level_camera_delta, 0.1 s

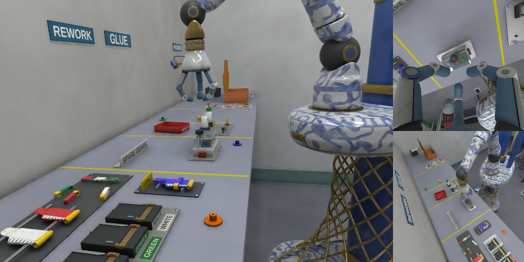R 1 117 846, 3 100 0, 93 -2 37, 34, tips 0 -25 133, 21 12 132, -21 12 132. Base. Camera 282, -1 25 97, 100 4 0

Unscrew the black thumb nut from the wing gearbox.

R494496487501503503501t500501500i500500500m500500500
